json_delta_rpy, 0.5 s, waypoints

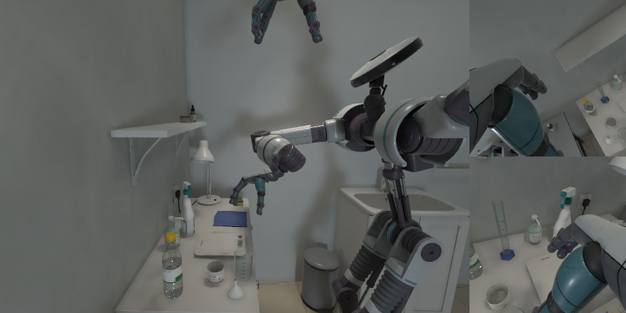R 593 104 1049, 31 32 -90, 76 -65 3, 110, tips 21 -8 153, 30 124 154, 6 123 154. L 503 330 1587, 0 0 -100, -100 0 0, 119, tips 21 14 152, 30 -130 154, 6 -130 154. Camera 620 921 1396, 2 -98 -19, -100 -2 0

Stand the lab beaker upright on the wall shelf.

{"right": {"position": {"x": -29.9, "y": 34.4, "z": -73.8}, "rotation": {"roll": 3.6, "pitch": -1.5, "yaw": -4.4}, "thumb": {"thumb_x": 0.0, "thumb_y": -0.1, "thumb_z": 0.0}, "index": {"index_x": -0.1, "index_y": -0.6, "index_z": -0.4}, "middle": {"middle_x": 0.0, "middle_y": -0.5, "middle_z": 0.0}}, "left": {"position": {"x": -0.1, "y": 0.0, "z": -0.8}, "rotation": {"roll": 0.0, "pitch": 0.1, "yaw": 0.0}}}
